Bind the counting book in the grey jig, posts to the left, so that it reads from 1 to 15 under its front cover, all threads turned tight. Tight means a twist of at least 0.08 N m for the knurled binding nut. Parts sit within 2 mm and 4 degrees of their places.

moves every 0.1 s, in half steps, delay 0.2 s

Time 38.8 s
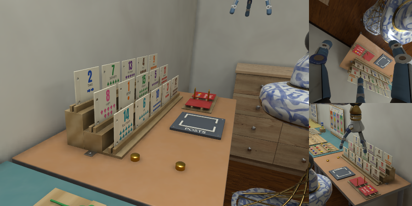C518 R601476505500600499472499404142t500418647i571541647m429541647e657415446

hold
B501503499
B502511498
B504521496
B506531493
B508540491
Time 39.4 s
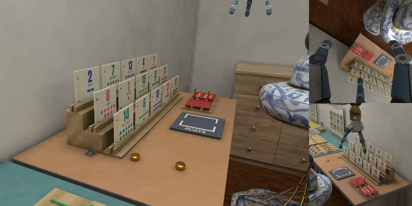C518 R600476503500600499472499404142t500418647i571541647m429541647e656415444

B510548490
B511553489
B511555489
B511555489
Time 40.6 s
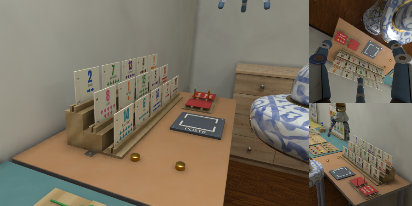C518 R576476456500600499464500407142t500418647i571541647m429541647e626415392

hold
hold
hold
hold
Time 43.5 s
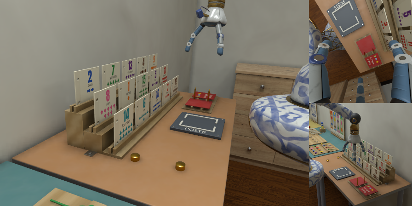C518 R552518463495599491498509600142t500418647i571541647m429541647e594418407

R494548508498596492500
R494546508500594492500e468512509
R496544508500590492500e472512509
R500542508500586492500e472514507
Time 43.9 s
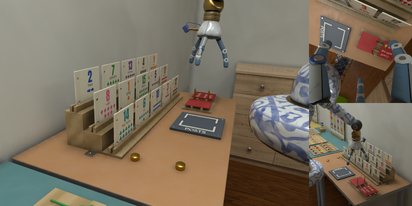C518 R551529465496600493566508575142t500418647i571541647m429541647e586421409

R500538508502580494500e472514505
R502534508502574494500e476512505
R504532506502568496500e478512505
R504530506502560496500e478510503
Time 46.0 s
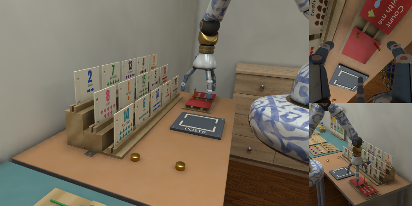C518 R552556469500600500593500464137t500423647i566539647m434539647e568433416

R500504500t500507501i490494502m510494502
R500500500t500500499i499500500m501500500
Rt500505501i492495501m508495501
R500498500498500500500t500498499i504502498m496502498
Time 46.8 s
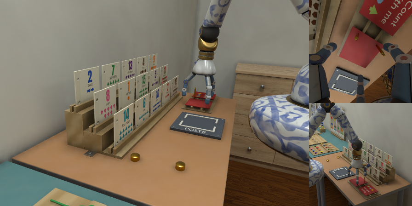C518 R553561469500600499593500464127t500428646i562536647m438536647e566435419

R508516506502502500500
R514532507
R510536506
R502530502t500505501i498499500m502499500
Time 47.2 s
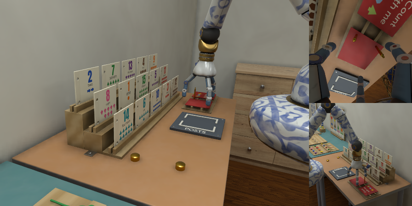C518 R554563469500600500593500463130t500427646i563537647m437537647e566435420

R500518500t500510501i493496500m507496500
R500508500t500512500i490494500m510494500
Ri490494500m510494500
Rt500503500i496498500m499500500
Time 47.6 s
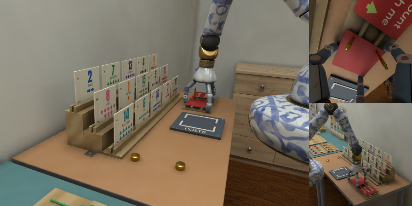C518 R555568470500600500593500463118t500434647i559534647m441534647e564439423

Rt500496501i496498501m504498501
Rt500500501i492496501m510495501
Ri491495501
hold
R500496500i491497501
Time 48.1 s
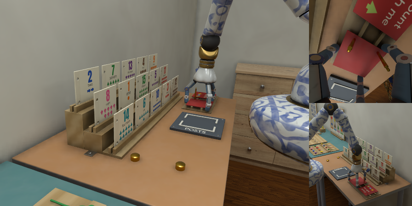C518 R555569470500600500593500463112t500435647i556531647m444531647e564439424

R500472500
R500450496500496500500
R497454484500470500500
R493470472500444500500
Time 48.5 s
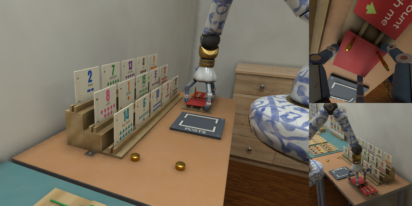C518 R554565470500600500593500463111t500435647i556530647m444530647e566436421

R488486462500424500500
R486494457502414500500e528482497
R488500456500410500500
R488500456500410500500i492498501
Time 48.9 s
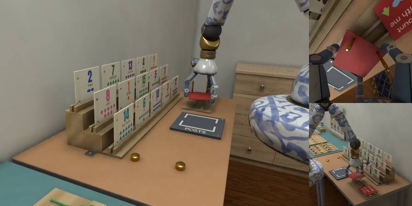C518 R553559464499600500600501500111t500435647i555530647m444530647e570431418

R486500455500410500500
R486498455500410500500i491498501
R488500456500410500500
R486500457500410500500
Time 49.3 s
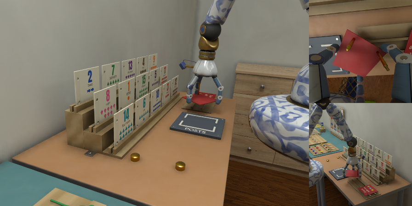C518 R550559455500600500578500563111t500435647i556530647m444530647e575428417

R486502455500410500500
R486502455500410500500
R488504456500410500500m509498501
R486504457500410500500
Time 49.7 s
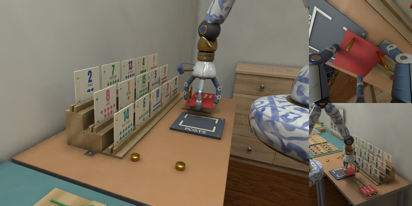C518 R547560445500600500520500598111t500435647i555530647m444530647e577427416

R486504455500412500500
R488504454500412500500m509497501
R488504456500410500500
R486504457498414500500
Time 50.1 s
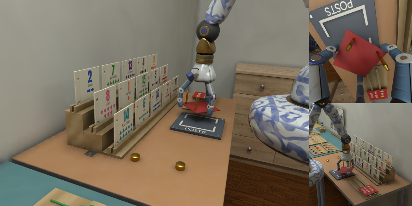C518 R544561434500600500446500584111t500436647i555530647m444531647e578426415

R486510459498434500500
R489516466498458498500
R493516478498478498500
R496510490
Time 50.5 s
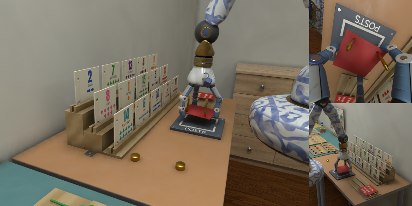C518 R541562426500600500411500546111t500436647i555530647m444531647e577427415

R498502496
Ri491499501
hold
hold
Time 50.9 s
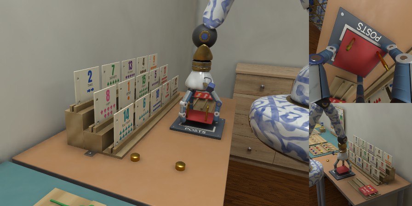C518 R540564423501600499407502536111t500436647i555530647m444531647e574428415

Ri491498501
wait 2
R504504502
R506508502500500498500m510498501
R506508502
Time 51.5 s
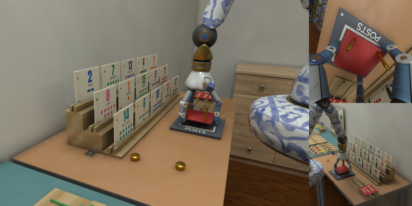C518 R540565423501600499407502537111t500436647i555531647m444531647e574428415

R506508502
R506508502
R502506500i494498501m507498501
R500504500t500501500i498499500m502499500
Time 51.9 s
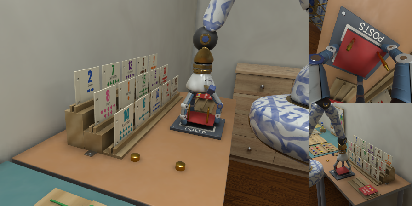C518 R541567423502600499407502537112t500436647i555531647m444531647e573429416

Rt500499500i501500500m499500500
Rt500498500i501501500m499501500
Rt500497500i501501500m499501500
Rt500497500i502502500m498502500
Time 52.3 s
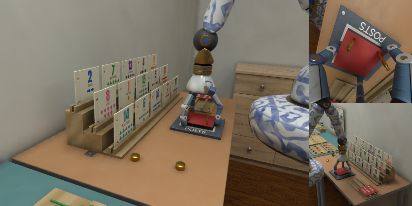C518 R541567423502600499407502537114t500435647i557531647m443531647e572430416

Rt500497500i503502500m497502500
Rt500497500i502502500
Ri502502500m499502500
hold
Rt500500499
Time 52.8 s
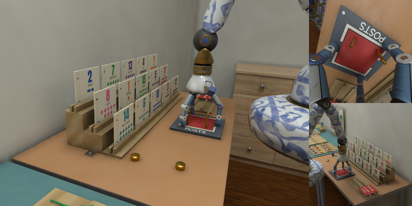C518 R541567423502600499407502537123t500430647i560534647m440534647e572430416

Ri500501499
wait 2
R500464500
R498428500t500503500i497498500m502499500
R482414507502500500500t500509500i492496500m507496500
R461414516t500512500i489494500m510494500
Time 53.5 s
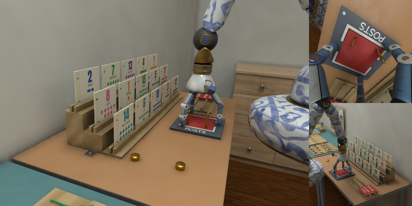C518 R541565423502600499407503537123t500430646i560535646m440535647e575428415

R435416523i489494500m510494500
R419420529t500506500i489493500m510494500
R405428532t500504500i489493500m510494500
R397438534t500505500i489494500m510494500
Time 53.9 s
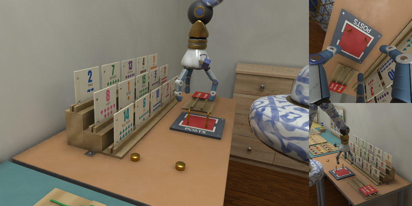C518 R533546426502600500407502537100t500441646i550529646m449529647e584422411

R391452536500500502500t500507500i490494500m510494500e451534530
R389464538t500508500i490494500m510494500
R397474538500500504500t500509500i490494500m511494500
R411484532t500512500i490494500m511494500
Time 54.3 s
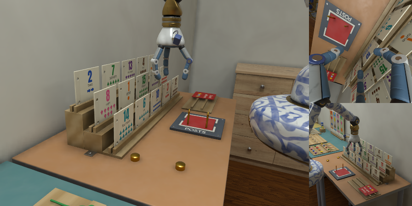C518 R512533434502600499407502536077t500448647i537521646m461522647e577427415

R437500523t500512500i490494500m511494500
R463514514t500512500i490494500m511494500
R484512505502500502500t500512500i496498500m505497500
R496504502t500512500i496498500m505497500
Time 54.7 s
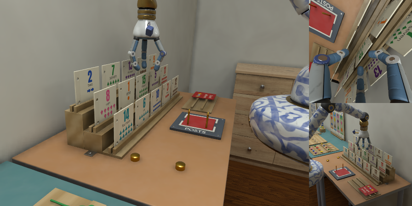C518 R492530441501600499407502536046t500463647i524514647m475514647e564438420

Rt500501500m503498499
Rt500503498i492495497m508495497
R500502500t500505500i497498500m503498500
R500512502t500508501i497498501m503499501
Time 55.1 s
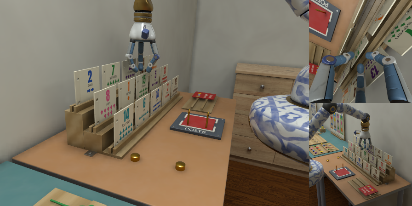C518 R491531441501600500407501536031t500474647i519511647m481511647e564438420

R502524504t500499500i499500500m501500500
R502530504t500504498i492496497m508496497
R502530504t500505500i497499500m503498500
R500520502t500503501i498499501m502498501
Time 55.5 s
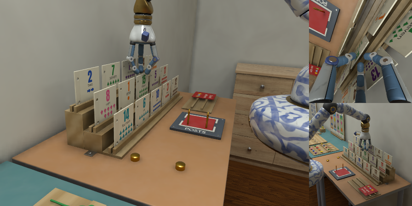C518 R491535442501600500407501536021t500477646i514508646m486509646e563439421

R500508502t500503501i499499502m501499502
R500502500t500505500i497498500m503498500
R500502500i496497500m505498500
Rt500505500i496497500m505497500
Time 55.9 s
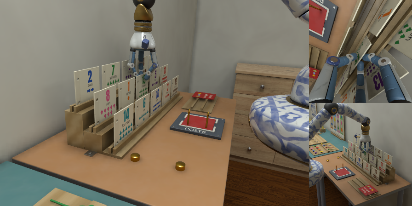C518 R491538442501600500407501536013t500482647i511507647m489506647e562440422

Rt500505500i496498500m504498500
Rt500501500i495497500m504497500
Rt500503498i495497497m505497497
R500494500t500506496i491495494m509494493
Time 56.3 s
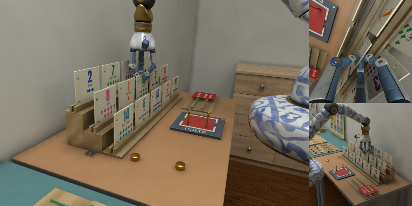C518 R491539442501600500407501536004t500488647i508504647m493504647e562440422

R502470500t500510495i488493491m513493491
R508440500
R528420501498500498500
R552418506498500494500
